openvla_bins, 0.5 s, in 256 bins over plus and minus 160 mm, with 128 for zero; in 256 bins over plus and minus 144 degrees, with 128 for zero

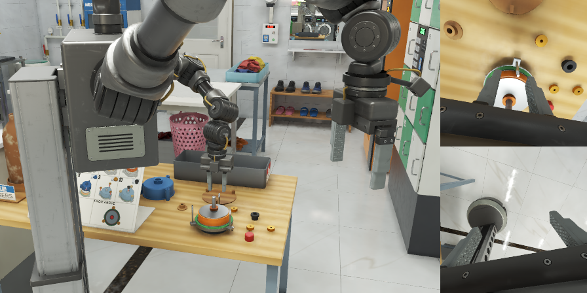R 221 33 699, -1 94 33, 26 32 -91, 110. L -11 148 1541, 0 94 33, 97 8 -22, 40. Base. Camera 765, 1 -94 -33

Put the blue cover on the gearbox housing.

128 128 128 128 128 128 255 109 47 117 128 140 132 93 128 128 128
